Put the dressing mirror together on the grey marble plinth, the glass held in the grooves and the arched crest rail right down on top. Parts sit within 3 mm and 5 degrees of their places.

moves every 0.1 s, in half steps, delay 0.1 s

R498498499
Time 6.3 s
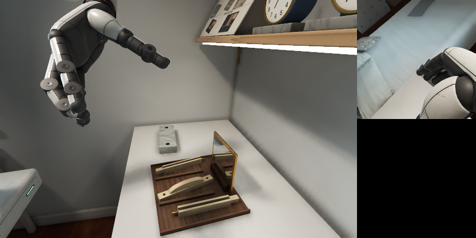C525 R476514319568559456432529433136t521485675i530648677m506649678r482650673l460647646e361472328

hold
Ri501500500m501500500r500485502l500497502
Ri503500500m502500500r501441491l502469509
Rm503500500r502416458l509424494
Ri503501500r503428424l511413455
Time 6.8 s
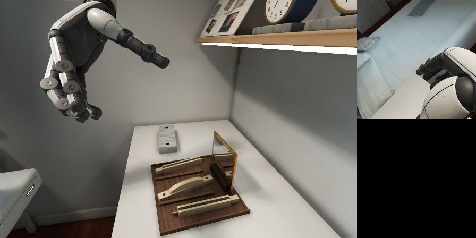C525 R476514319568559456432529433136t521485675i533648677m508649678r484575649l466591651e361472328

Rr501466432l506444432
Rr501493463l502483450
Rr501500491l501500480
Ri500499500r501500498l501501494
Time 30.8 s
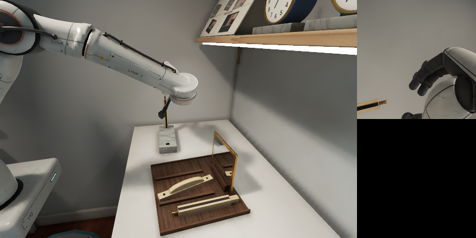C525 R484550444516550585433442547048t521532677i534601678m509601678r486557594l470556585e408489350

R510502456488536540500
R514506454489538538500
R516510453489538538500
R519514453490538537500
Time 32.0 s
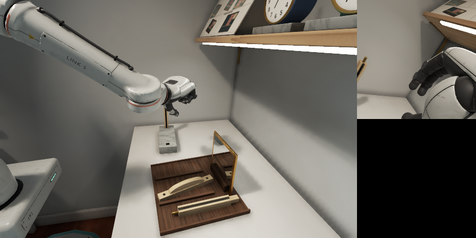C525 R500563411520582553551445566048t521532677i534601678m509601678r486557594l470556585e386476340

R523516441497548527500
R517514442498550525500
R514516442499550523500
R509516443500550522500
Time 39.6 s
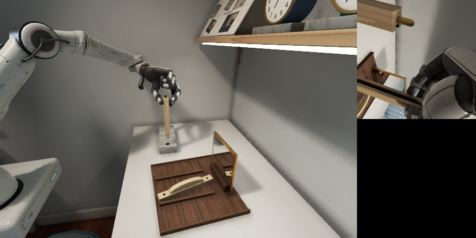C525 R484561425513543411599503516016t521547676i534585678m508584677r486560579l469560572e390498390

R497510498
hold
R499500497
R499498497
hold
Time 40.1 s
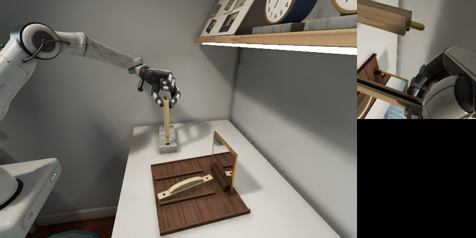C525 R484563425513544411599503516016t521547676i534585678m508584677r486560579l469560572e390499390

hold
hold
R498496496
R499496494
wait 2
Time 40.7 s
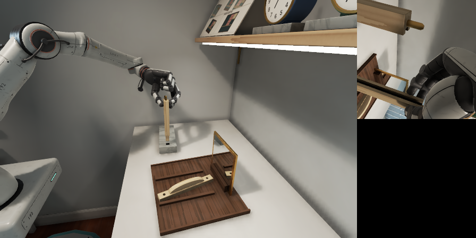C525 R484562425513544411599503516016t521547676i534585678m508584677r486560579l469560572e390498390

hold
Rt504526491i497486495r500502500l501498502
hold
Rl501498502
Rl502498502
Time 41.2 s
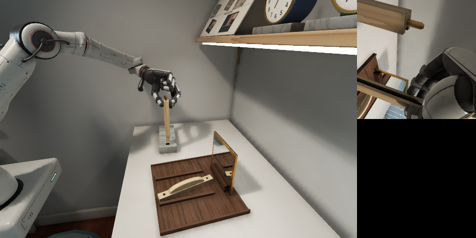C525 R484562425513544411599503516016t521547676i533585678m508584677r486561580l470557574e390498390

hold
Rt503526491l502498502
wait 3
R496504495
R493510496
R493512496503502499500
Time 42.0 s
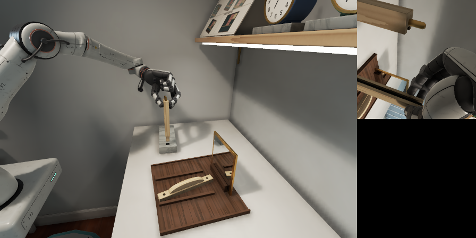C525 R483564424513544411599503516016t521547676i533585678m508584677r486562580l470555575e390498390

R497514498
R499512497500500500500
R498508496
R498506496
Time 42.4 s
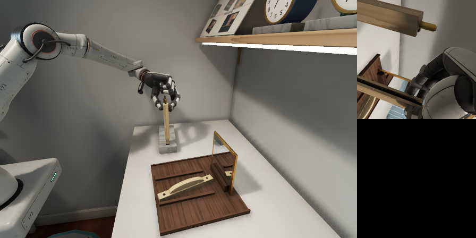C525 R483567424513544411599503516016t521547676i533585678m508584677r486562580l470555575e390499391

R498504499
R498504499
R499504497
hold
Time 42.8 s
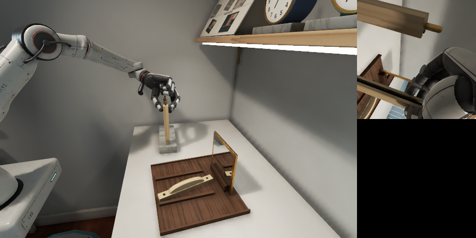C525 R483568424513544411599503516016t521547676i533585678m508584677r486562580l470555575e390499391

hold
hold
R497506498
R497516498
R499520497
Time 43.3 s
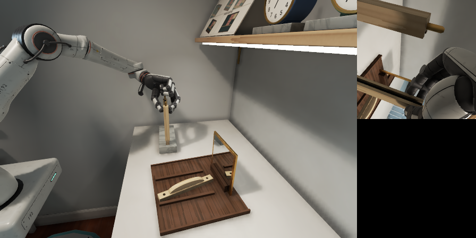C525 R483570424513544411599503516016t521547676i533585678m508584677r486562580l470555575e390500391

R499518497
R498514496
R497512498
R498510499
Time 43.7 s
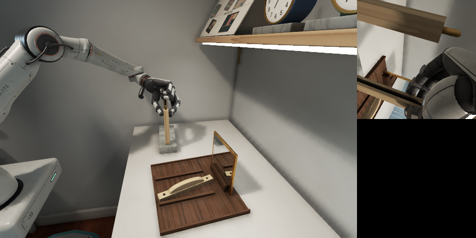C525 R483574424513544411599503516016t521547676i533585678m508584677r486562580l470555575e391501392

R499508497
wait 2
Rt502513496i499493498m500494498l500499501
Rt501500500i500500501m500499500l500500501
Rt500499500i500501500m500501500l500501500
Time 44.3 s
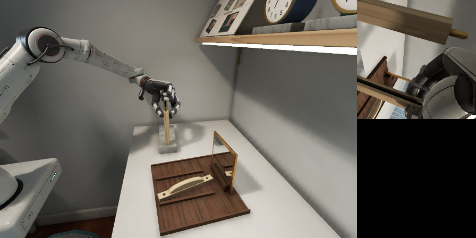C525 R483575424513544411599503516018t521546676i533585678m508584677r486562580l470555576e391501393

Rt500499500i500502500m500502500l501501500
Rt500499499i500502499m500502499
Rt500498500i500503500m500503500
Rt501492500i500508500m500509500r500497504l501500502
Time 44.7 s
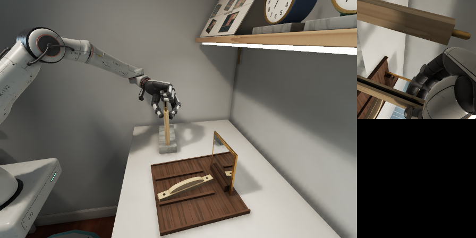C525 R483576424513544411599503516022t520544676i533588678m508587677r486562580l470556575e391501393

R498498499t501493500r500499505l500500505
Rt501495500r500497509l500499504
Rr500499506
Rm501501500r500500505l501500502
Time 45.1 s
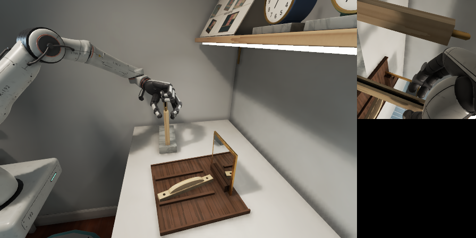C525 R483576424513544411599503516037t521537676i533595678m508595677r486558589l469555580e391502393

Rr500500503l501500502
Rr500500503l501500503
hold
Rr500499502l500500502
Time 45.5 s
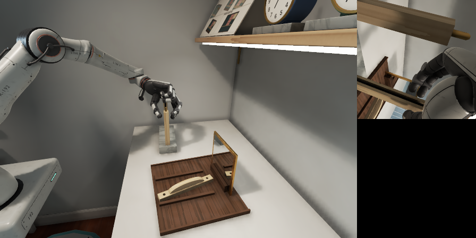C525 R483576424513544411599503516037t521537676i533595678m509596677r486559592l470555583e391502393

Rl500501502
R499494497r500499502
R498490496t501506499i500497499m500498499r500499499l501501500
R498482496t500501500i500498500m500499500r500499501l501500500
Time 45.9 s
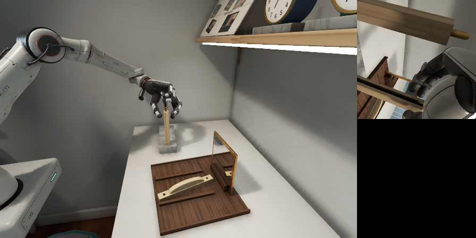C525 R483575424513544411599503516036t521538676i533595678m509595677r486558593l470555584e391501392

R499472497t500505500i500498500m500498500r500500499
R501458496t501512498i500494499m499495499r500501497l500501497
R501448491503500502500t500501500i500499500m500500501r499500500l500500501
R509440479508500506500t500496501i500502501m500501501l500500501
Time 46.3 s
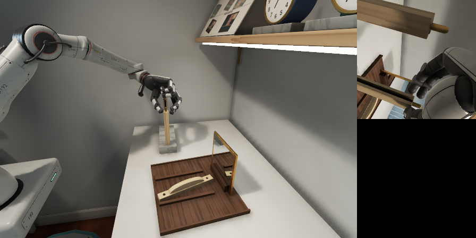C525 R484565423513546412599504516025t522546675i533590677m509592677r486557592l470556583e390498390

R521436464513500509500
R535438447523500513500r500500501
R551448430531498515500
R566468422533498515500
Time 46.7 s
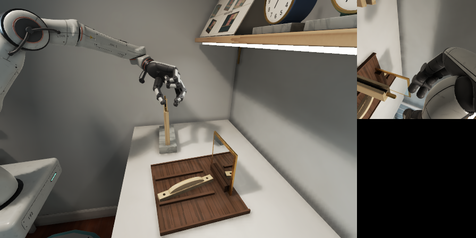C525 R491555413508559420598511518033t522540677i533594679m509594678r486557594l470555585e390489378

R575494423536498512500
R581510421536498507500
R582518420537496503500
R582518420537496498500
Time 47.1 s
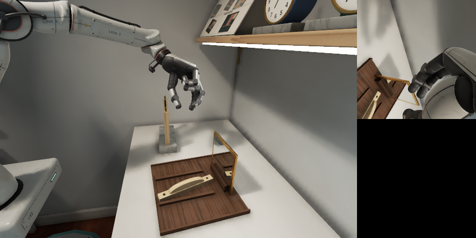C525 R509557398504578438597513522033t522539677i533594679m509594678r486557594l470555585e394485365

R581514417538496494500
R577518416537498491500
R573524414535500490500
R565530420531502489500
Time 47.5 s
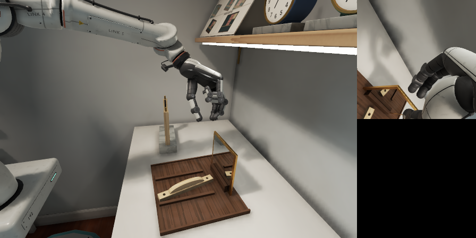C525 R528563379508593463597502525033t522539677i533594679m509594678r486557594l470555585e397483354

R551534433527504489500
R536530449518504490500
R519520467511502495500
R507510486505502496500
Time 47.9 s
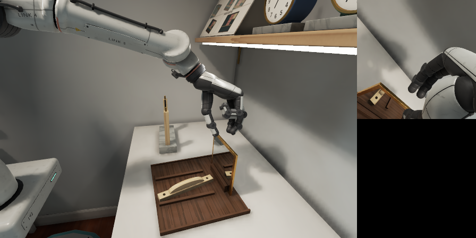C525 R535569371511596474597495523033t522539677i533594679m509594678r486557594l470555585e400484348

R502504494
hold
hold
hold
hold
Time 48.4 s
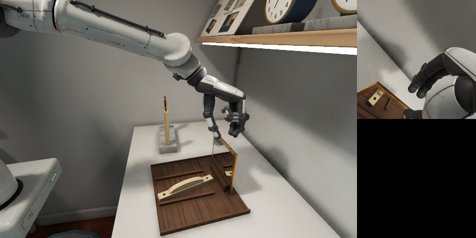C525 R536569371512596474597494522033t522539677i533594679m509594678r486557594l470555585e400484348

hold
R497498501
hold
R497498501
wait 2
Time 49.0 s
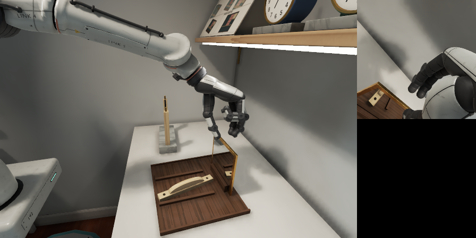C525 R536569371512596474597494522033t522539677i533594679m509594678r486557594l470555585e400484348

R497510501t500504500i500495499m500497500
R496524499502498501500t500506500i500493499m500495500
R496532499m500495500
R497532498t500505500i500496500m500495500
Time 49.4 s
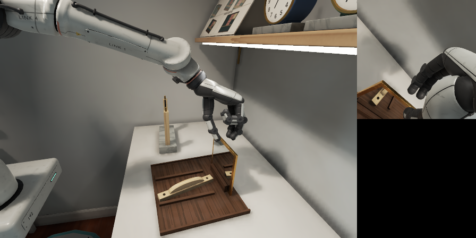C525 R535574371511596475597495523023t522544677i533588678m509590678r486557594l470555585e401484348

R496530499t500504500i500496500m500495500
R497526501t499504500m500495500
R498518499t499505500i500496500m500495500
R498512499t500505500i500496500m500495500
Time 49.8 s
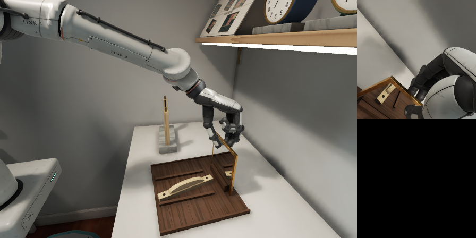C525 R535580371511596475597495523012t521550677i533583678m509583678r486557594l470555585e402485349

R498504499t500505500i500496500m500495500
R498502499t500505500i500496500m500495500
Rt500505500i500496500m500495500
Rt500500499i500496500m500500499
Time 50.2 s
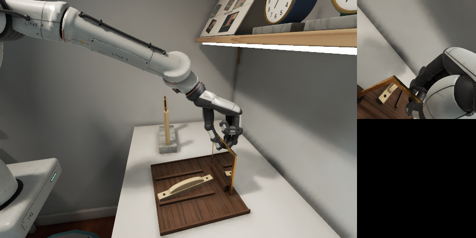C525 R535581371511596475597494523004t521554677i533579678m509579679r486557594l470555585e402485349

Rt500506498i500498499m500497498
Rt501516494i499494497m499492496r500501497l500500497
Rt503526491i498491496m499488495r500500496l501500496
Rt503529489i497488495m499487494r500500496l501501496
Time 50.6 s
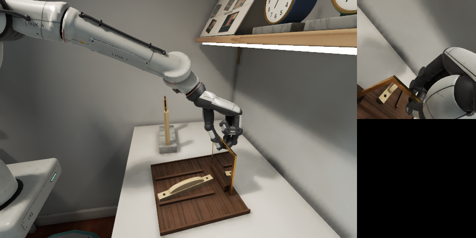C525 R535581371511596475597495523002t521555676i534578677m509578678r486557591l470556582e402485349

R497494498m499487494r500500496l501501496
R497490498t503527490r500500496l501501496
R499482497r500501496
R501470498r500501496l500501497
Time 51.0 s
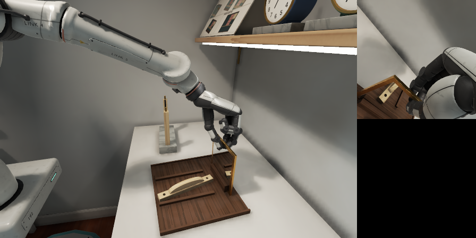C525 R535580371511596475597495523001t521556676i533578678m509578678r486557586l470557578e402485349

R499460502r500501496l500501497
R495454504
R490448515m499486493r500501496l500501497
R483440532
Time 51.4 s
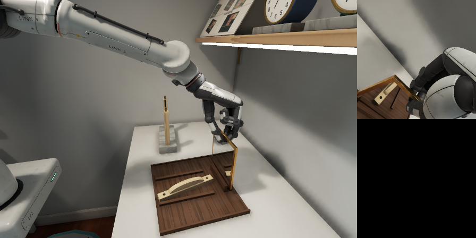C525 R534571373511596475597494523001t521556677i533579678m509578678r486558582l469558574e399483348

R475438553
R464436569499500502500r499502499l500501499
R455434578
R448432583
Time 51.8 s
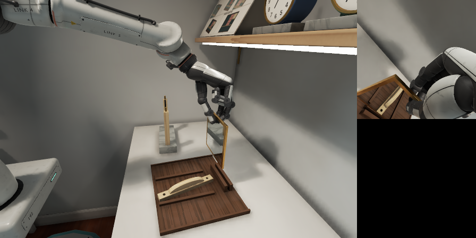C525 R526557389511596474597495523001t521556677i533578678m509578678r486560580l469559572e394481352

R443432582501502503500
R440432580501504503500
R438434576501504503500
R436432575499504502500
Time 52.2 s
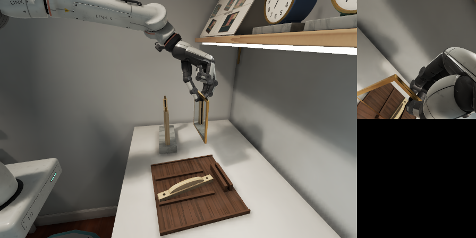C525 R513542407510596474598495520001t521556677i533578678m509578678r486560580l469559572e388479355

R437430573500504500500
R437428573500504500500
R437428573500504500500
R437430573500504500500
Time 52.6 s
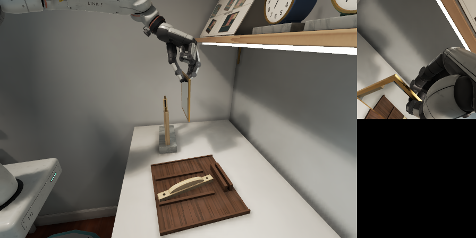C525 R499527423510596474598494517001t521556677i533579678m509578678r486560580l469559572e384479360

R436436575500504500500
R436446575499504502500
R439466567499506502500
R449490555499508504500
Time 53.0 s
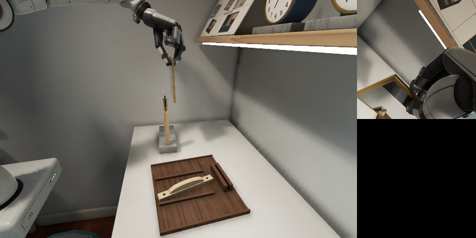C525 R485518439509596473599494513001t521556677i533579678m509578678r486560580l469559572e383481368

R463508538499506504500
R480520520499504504500
R491520506
R498512499
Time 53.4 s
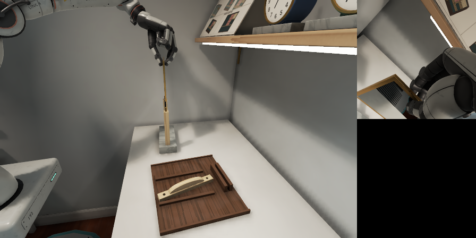C525 R482523444506596473599496510001t521556677i533579678m509578678r486560580l469559572e383483372

R498504496
hold
hold
hold
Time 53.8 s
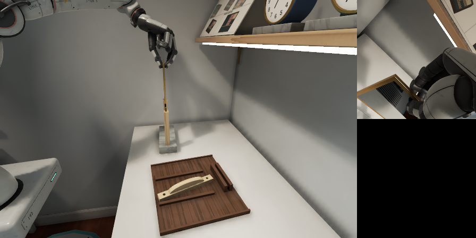C525 R481523444506596473599496511001t521556677i533579678m509578678r486560580l469559572e383483372

hold
hold
R499494494
hold
hold
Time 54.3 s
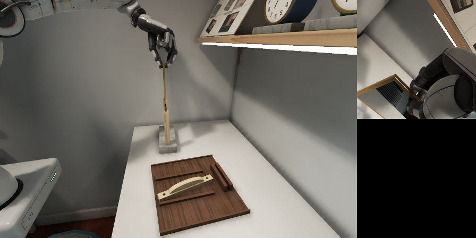C525 R482523443506596473599496511001t521556677i533579678m509578678r486560580l469559572e383483372

hold
Rt502526489r500501499l502498502
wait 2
Rl501498502
hold
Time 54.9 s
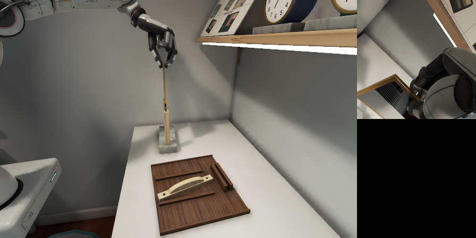C525 R482523443506596473599496511001t521556676i533578678m509578678r486561580l470556575e383483372

Rt502526490
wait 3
R495502497499498497500
R494510498498496496500
R494514498
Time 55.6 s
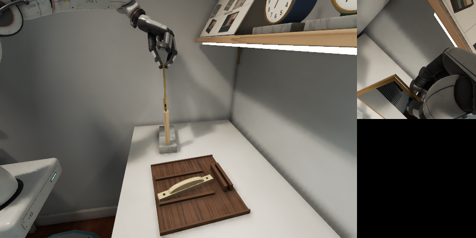C525 R481525443508596472599495512001t521556676i533578678m509578678r486561580l470556575e382482371

R497514498
R497514498
R498514499
R498510499
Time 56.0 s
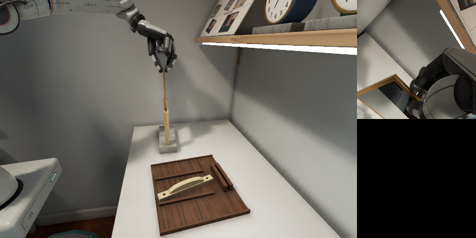C525 R481529443508596472599495512001t521556676i533578678m509578678r486561580l470556575e381482370

R498506496
R498500496
hold
hold
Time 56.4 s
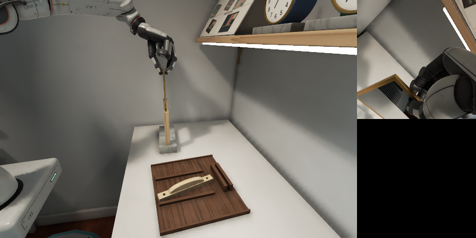C525 R481530443508596472599495512001t521556676i533578678m509578678r486561580l470556575e381482370

R498496499500498500500
hold
R498500496500498500500
R498502496
